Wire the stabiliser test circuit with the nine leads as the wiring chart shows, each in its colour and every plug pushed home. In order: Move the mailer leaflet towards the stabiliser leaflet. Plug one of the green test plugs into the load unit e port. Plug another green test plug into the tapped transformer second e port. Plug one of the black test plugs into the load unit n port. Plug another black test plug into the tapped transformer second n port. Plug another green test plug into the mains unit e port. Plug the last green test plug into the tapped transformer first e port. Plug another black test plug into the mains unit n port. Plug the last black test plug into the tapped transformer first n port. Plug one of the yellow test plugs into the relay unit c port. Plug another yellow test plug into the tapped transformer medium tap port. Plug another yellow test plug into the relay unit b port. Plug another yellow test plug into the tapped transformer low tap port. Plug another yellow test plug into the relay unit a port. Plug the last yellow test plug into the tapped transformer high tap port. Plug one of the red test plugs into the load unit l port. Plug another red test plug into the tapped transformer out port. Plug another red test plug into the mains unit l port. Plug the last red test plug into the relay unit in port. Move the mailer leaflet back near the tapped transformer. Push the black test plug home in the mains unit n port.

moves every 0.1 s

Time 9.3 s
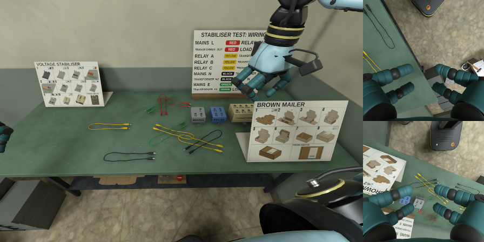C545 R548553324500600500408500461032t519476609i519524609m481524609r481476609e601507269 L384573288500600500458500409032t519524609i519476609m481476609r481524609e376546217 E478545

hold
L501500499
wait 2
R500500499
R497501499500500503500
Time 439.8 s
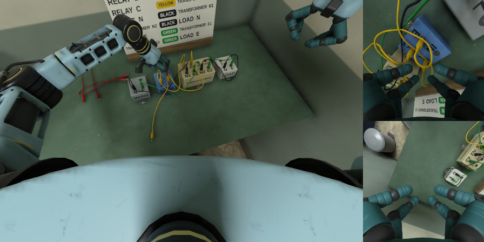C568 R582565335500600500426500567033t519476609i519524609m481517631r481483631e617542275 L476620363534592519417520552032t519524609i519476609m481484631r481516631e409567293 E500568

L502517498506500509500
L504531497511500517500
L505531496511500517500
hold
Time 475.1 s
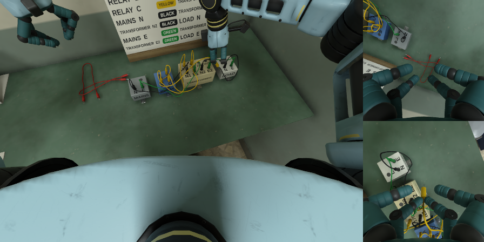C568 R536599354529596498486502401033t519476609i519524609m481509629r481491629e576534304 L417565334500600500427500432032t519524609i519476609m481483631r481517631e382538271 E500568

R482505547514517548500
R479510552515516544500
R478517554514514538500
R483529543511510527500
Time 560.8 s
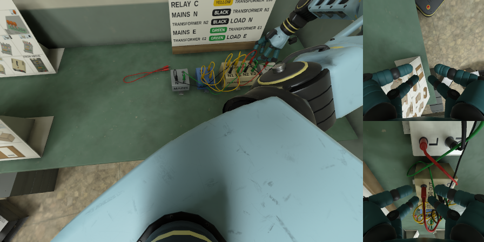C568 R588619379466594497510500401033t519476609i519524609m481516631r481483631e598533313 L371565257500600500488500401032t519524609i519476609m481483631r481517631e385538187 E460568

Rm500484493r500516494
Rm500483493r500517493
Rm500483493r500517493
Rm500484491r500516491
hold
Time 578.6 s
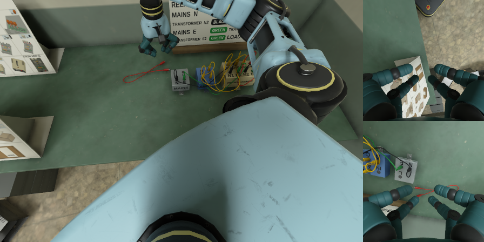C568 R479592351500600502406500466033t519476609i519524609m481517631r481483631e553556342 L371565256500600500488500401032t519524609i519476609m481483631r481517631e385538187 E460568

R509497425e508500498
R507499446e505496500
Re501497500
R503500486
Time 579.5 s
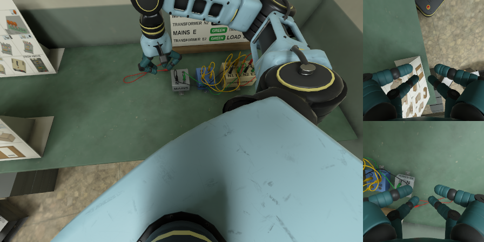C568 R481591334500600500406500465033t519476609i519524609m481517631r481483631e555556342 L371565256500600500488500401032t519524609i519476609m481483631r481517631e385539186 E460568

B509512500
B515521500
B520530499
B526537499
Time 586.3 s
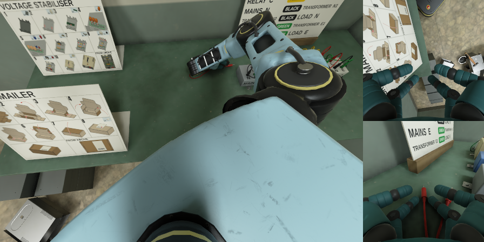C568 R556641402574529560563500422033t519476609i519524609m481517631r481483631e554565339 L371566256500600500488500401032t519524609i519476609m481483631r481517631e385538186 E460568

Rm500500501r500500501
hold
Rm500492501r500508501
Rm500483493r500517493
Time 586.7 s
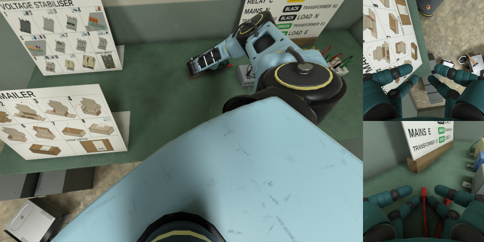C568 R556641402574529560563500422033t519476609i519524609m481515632r481486632e554565340 L371566256500600500488500401032t519524609i519476609m481483631r481517631e385538187 E460568

hold
Rm500490494r500508495
Rm497493497r498507497
Rm497494497r498506497
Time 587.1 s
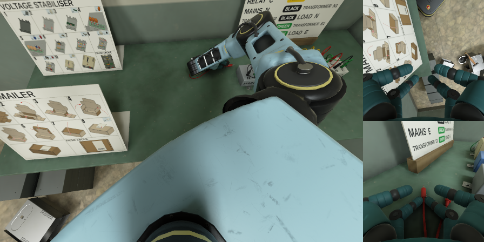C568 R556641402574529560563500422033t519476609i519524609m481509629r481491629e554565339 L371566256500600500488500401032t519524609i519476609m481483631r481517631e385538186 E460568

Rm497494498r498506498
Rm496495498r498506498
Rm496495498r498506498
Rm496495498r499506498
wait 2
R500499499
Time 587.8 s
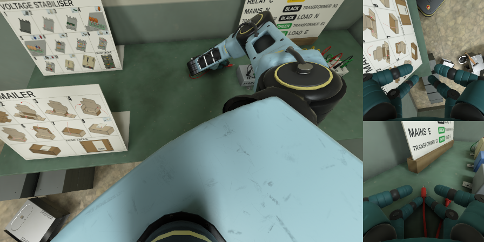C568 R556641402574529560563500422033t519476609i519524609m481510629r481491629e554565339 L371566256500600500488500401032t519524609i519476609m481483631r481517631e385538186 E460568

hold
hold
R500499499
hold
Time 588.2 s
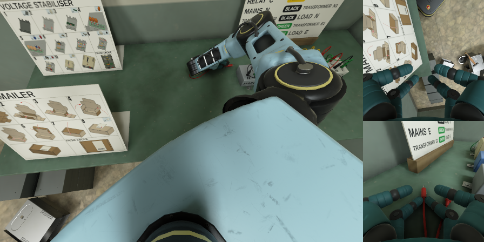C568 R556641402574529560563500422033t519476609i519524609m481510629r481491629e554565339 L371566256500600500488500401032t519524609i519476609m481483631r481517631e385538186 E460568

hold
Rm500484492r500515492
hold
hold
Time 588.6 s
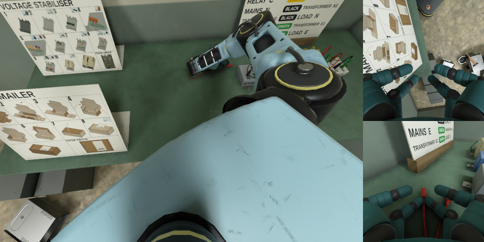C568 R556641402574529560563500422033t519476609i519524609m481509629r481492629e554565339 L371566256500600500488500401032t519524609i519476609m481483631r481517631e385538186 E460568

hold
hold
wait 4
R501486500497504504500
R502472500494508508500
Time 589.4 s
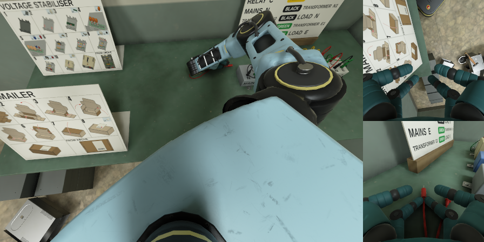C568 R556640402575530560562500422033t519476609i519524609m481509629r481492629e555565339 L371566256500600500488500401032t519524609i519476609m481483631r481517631e385538186 E460568

R505452501490514515500
R508439500487520522500
R513434499485525528500
R517438496484528533500
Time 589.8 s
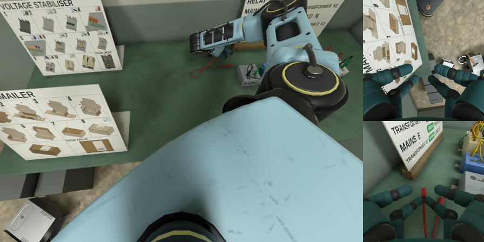C568 R558624402576551540547501412033t519476609i519524609m481509629r481492629e566553339 L371566256500600500488500401032t519524609i519476609m481483631r481517631e385538186 E460568

R522453492486530537500
R527469488489531539500
R531484483492531541500
R533494480495532542500
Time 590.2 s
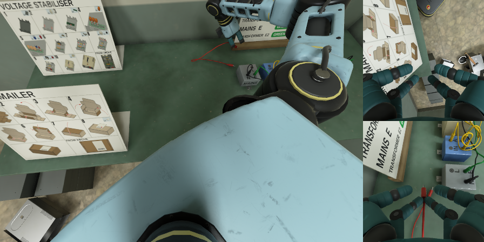C568 R566613398556582509515500401033t519476609i519524609m481509629r481492629e578547333 L371566256500600500488500401032t519524609i519476609m481483631r481517631e385538186 E460568

R534500478499532542500
R535502476502532542500
R535504474506532541500e546499451
R536504472510533541500e546503441
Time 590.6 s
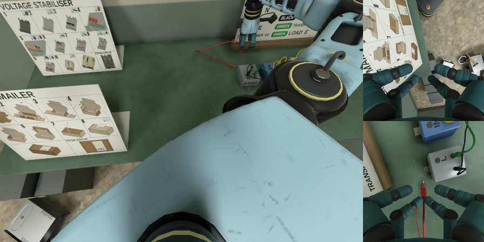C568 R575614391515599496481499402033t519476609i519524609m481509629r481492629e592546321 L371565256500600500488500401032t519524609i519476609m481483631r481517631e385538186 E460568

R540505467513532539500e546507429
R544506464515530536500e540513425
R543511464512524527500
R537516469509516519500
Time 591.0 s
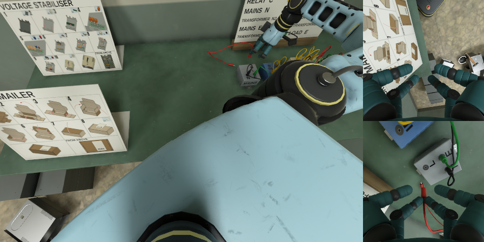C568 R587617382477597512451499413033t519476609i519524609m481509629r481492629e606549300 L371566257500600500488500401032t519524609i519476609m481483631r481517631e385538187 E460568

R524514479505509510500
R512509489
hold
hold
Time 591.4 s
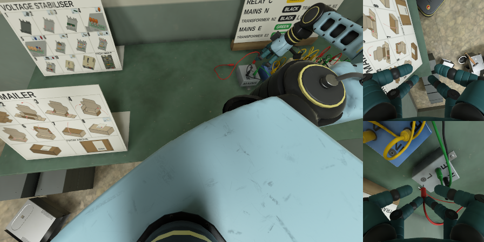C568 R593621377470594518445498417033t519476609i519524609m481509629r481492629e608552293 L371566257500600500488500401032t519524609i519476609m481483631r481517631e385538187 E460568

R501499498
hold
hold
hold
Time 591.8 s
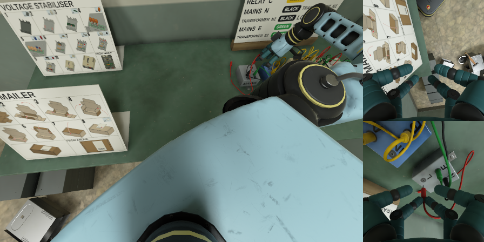C568 R593621377470594518445498417033t519476609i519524609m481509629r481492629e608552292 L371566257500600500488500401032t519524609i519476609m481483631r481517631e385538187 E460568

hold
hold
hold
hold
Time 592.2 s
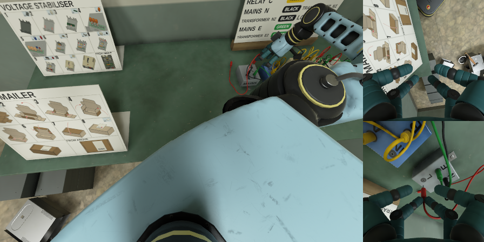C568 R593621377470594518445498417033t519476609i519524609m481509629r481492629e608552292 L371566257500600500488500401032t519524609i519476609m481483631r481517631e385538187 E460568

hold
hold
hold
R500503499498500498500
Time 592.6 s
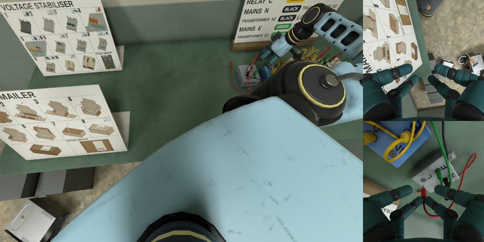C568 R593621377470594518445498417033t519476609i519524609m481509629r481492629e608552292 L371566257500600500488500401032t519524609i519476609m481483631r481517631e385538187 E460568

R500506498496500495500
R500508498
R500509498
R500509499
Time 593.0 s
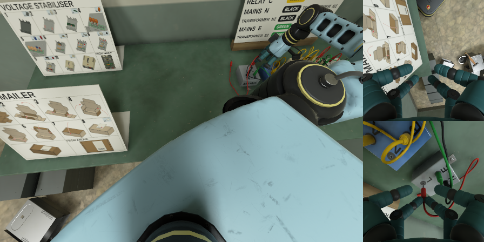C568 R593623377474595515444498417033t519476609i519524609m481509629r481492629e607551294 L371566257500600500488500401032t519524609i519476609m481483631r481517631e385538186 E460568

R501509499
hold
hold
hold
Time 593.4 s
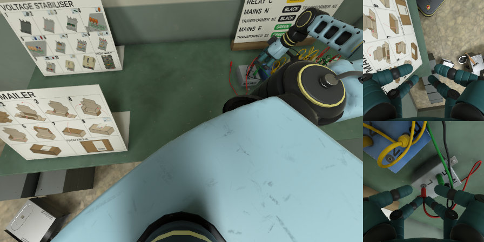C567 R593625377474596515445498417033t519476609i519524609m481509629r481492629e607551295 L371566257500600500488500401032t519524609i519476609m481483631r481517631e385538187 E460568

hold
R500501499
hold
hold
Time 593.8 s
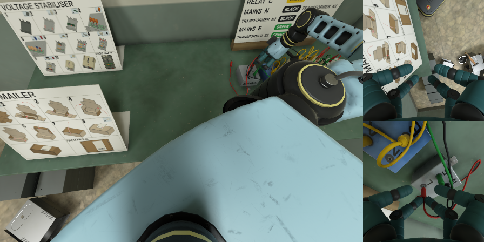C567 R593625377474596515445498417033t519476609i519524609m481509629r481492629e607551295 L371566257500600500488500401032t519524609i519476609m481483631r481517631e385538187 E460568

R500505498
R500509499
R500511499
R500512500
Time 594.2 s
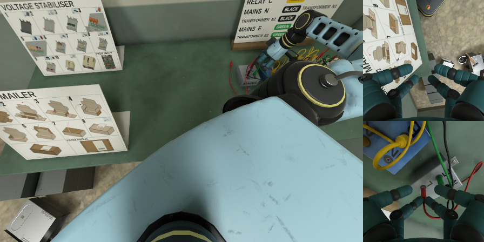C567 R593626377474596515444498417033t519476609i519524609m481509629r481492629e607551296 L371566257500600500488500401032t519524609i519476609m481483631r481517631e385538187 E460568

R501512500
R501512500
R501513501
R500513502
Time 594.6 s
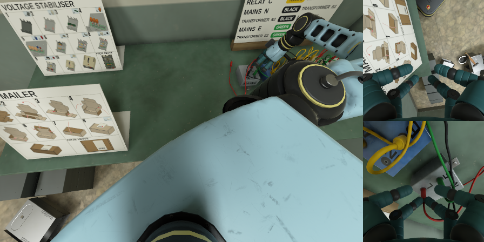C567 R593628377474595515444498417033t519476609i519525609m481509628r481492628e607552297 L371566257500600500488500401032t519524609i519476609m481483631r481517631e385539188 E460568

R500511501
R499511500
R499511500
R499511500
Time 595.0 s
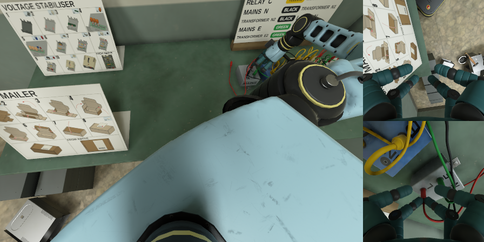C567 R593629378473595516444498417033t519476609i519525609m481508628r481492627e607552298 L371566257500600500488500401032t519524609i519476609m481483631r481517631e385539188 E460568

R500511499
hold
R501510499
R502509500
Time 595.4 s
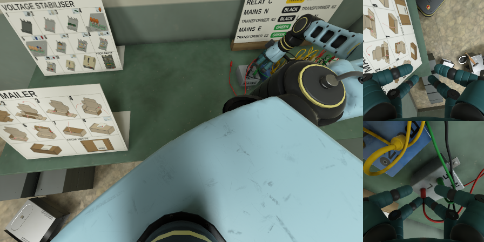C567 R593629377473595516444499417033t519476609i519525609m481508628r481491627e607552297 L371566257500600500488500401032t519524609i519476609m481483631r481517631e385539188 E460568

R502506500
R501502500
hold
hold
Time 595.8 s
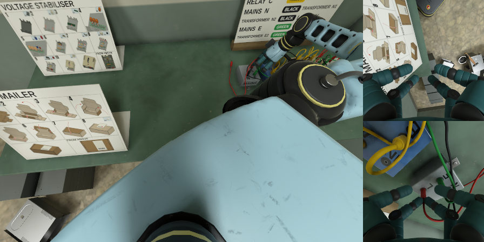C567 R593628377474595515444498417033t519476609i519525609m481509628r481492628e607552296 L371566257500600500488500401032t519524609i519476609m481483631r481517631e385538187 E460568

hold
R500503500
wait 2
Rm500508499r500492499
Rm500507498r500493498
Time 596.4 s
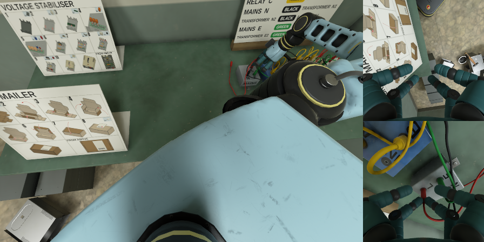C567 R593628377474595515444498417033t519476609i519525609m481511627r481490627e607551296 L371566257500600500488500401032t519524609i519476609m481483631r481517631e385538187 E460568

Rm500507498r500493498
Rm500508498r500493498
Rm500505502r500495502
Rm500501503r500499503
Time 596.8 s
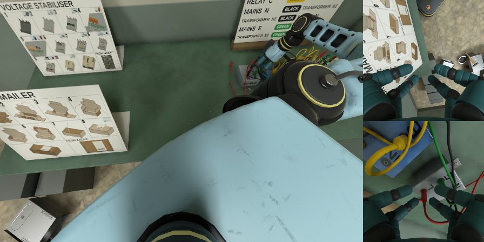C568 R593629377474596514444498417033t519476609i519525609m481519627r481482626e607551296 L371566257500600500488500401032t519524609i519476609m481483631r481517631e385538186 E460568

Rm500496503r500503503
Rm500497503r500503503
Rm500499503r500500503
Rm500501502
hold
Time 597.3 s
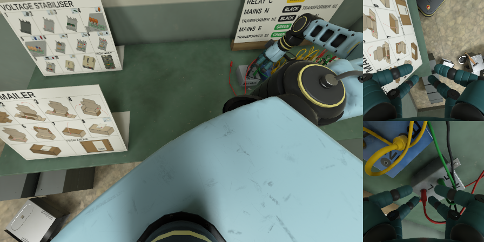C568 R593629377474596514444498417033t519476609i519525609m481517631r481483631e607551296 L371566257500600500488500401032t519524609i519476609m481483631r481517631e385538186 E460568

hold
R500481498
R500462498500500499500
R500441497499500499500
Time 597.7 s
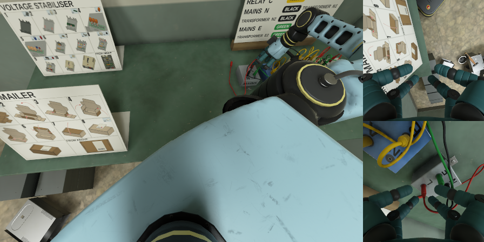C568 R593623376475596514444498417033t519476609i519525609m481517631r481483631e607550295 L371566257500600500488500401032t519524609i519476609m481483631r481517631e385538186 E460568

R500429495499500498500e504491490
R501425489498500497500
R502428479496500495500
R503444460493499489500
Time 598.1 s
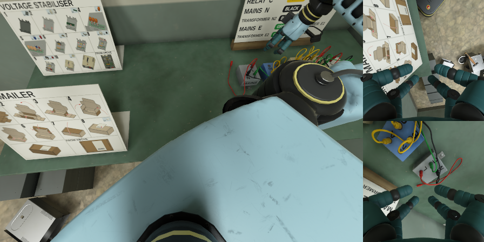C568 R594600373479597512444498417033t519476609i519524609m481517631r481483631e609547290 L371565257500600500488500401032t519524609i519476609m481483631r481517631e385538187 E460568

R505463442490499485500
R506478431489499483500
R506486430490500484500
R504492448493500489500
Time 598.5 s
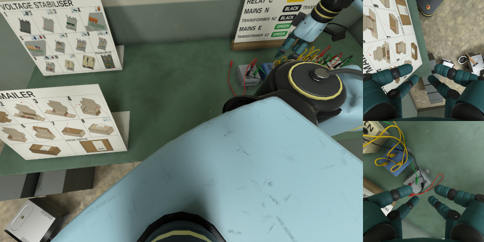C568 R596593355494600504445500417033t519476609i519524609m481517631r481483631e610541278 L371565257500600500488500401032t519524609i519476609m481483631r481517631e385538187 E460568

hold
R501499487
hold
hold
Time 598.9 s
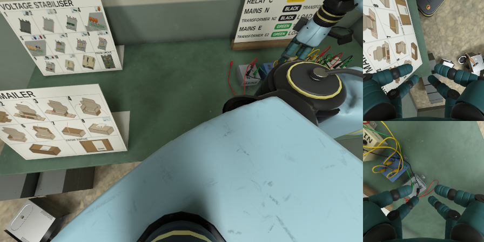C568 R596592348500600501445500417033t519476609i519524609m481517631r481483631e610539272 L371566257500600500488500401032t519524609i519476609m481483631r481517631e385538187 E460568

R500499498499500500500
R500499498
B499499500
B494492500
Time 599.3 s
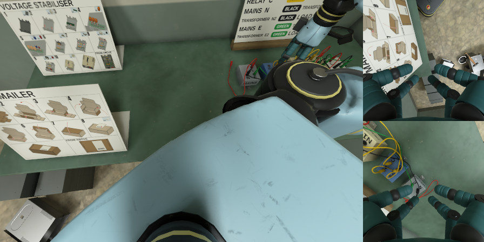C567 R597592348500600500444500417033t519476609i519524609m481517631r481483631e610539273 L371566257500600500488500401032t519524609i519476609m481483631r481517631e385538187 E460568

B486481501
B480472502
B479471501
B485479501
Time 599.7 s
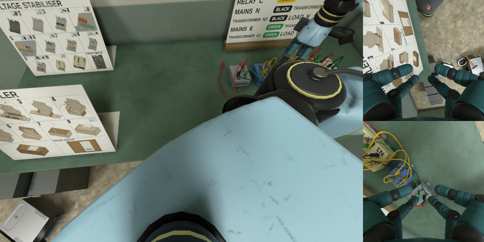C568 R596592348499600500444499417033t519476609i519524609m481517631r481483631e607539272 L371565257499600500488500401032t519524609i519476609m481483631r481517631e382538186 E460568

hold
hold
hold
hold
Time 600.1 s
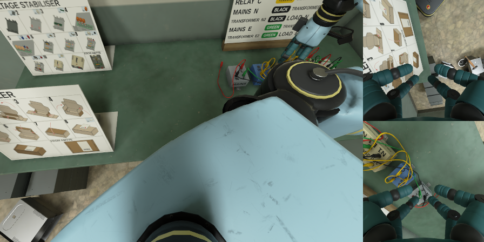C568 R596591348500600500445500417033t519476609i519524609m481517631r481483631e611539272 L370566256500600500488500401032t519524609i519476609m481483631r481517631e386538186 E460568

hold
hold
hold
hold
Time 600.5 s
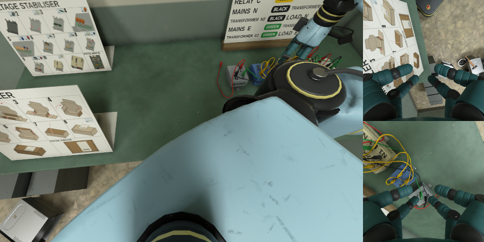C568 R596592348499600500444499417033t519476609i519524609m481517631r481483631e609539273 L371565257500600500488500401032t519524609i519476609m481483631r481517631e384538187 E460568

hold
hold
hold
hold
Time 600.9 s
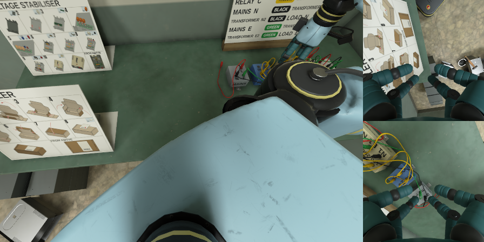C567 R596592348500600500444500417033t519476609i519524609m481517631r481483631e610539273 L371566257500600500488500401032t519524609i519476609m481483631r481517631e385538187 E460568

R497501500500516500500
R491503502500532500500
R484505505500544500500
R480506508500549500500
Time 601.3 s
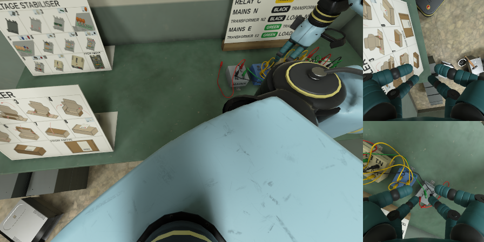C567 R593593349500600500421500439033t519476609i519524609m481517631r481483631e610538274 L371566257500600500488500401032t519524609i519476609m481483631r481517631e385538187 E460568

R478507511500551500500e500500517
R477508513500552500500e500502519
R477509515500552500500
R476510516501552501500
